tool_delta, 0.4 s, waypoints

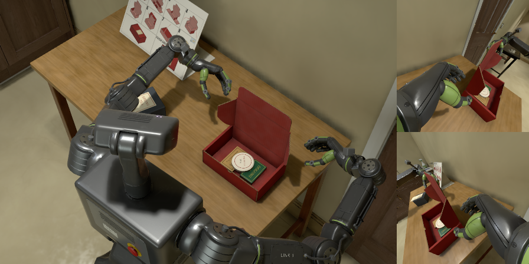R 338 1304 892, -79 59 15, 15 -5 99, 50, tips 15 15 125, 21 79 126, 4 80 125, -12 80 122, -27 82 109. L 51 1304 1154, 21 59 -78, -97 4 -24, 50, tips 15 -14 125, 21 -79 126, 4 -79 125, -12 -80 122, -27 -81 109. Base. Camera 1497, -1 80 60, 100 1 0

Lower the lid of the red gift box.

R497537521499519511501t500499500i500500500m500500500r500501500l500500501 L497462521501519489501t500500500i500500500m500500500r500500500l500500500 B500500500
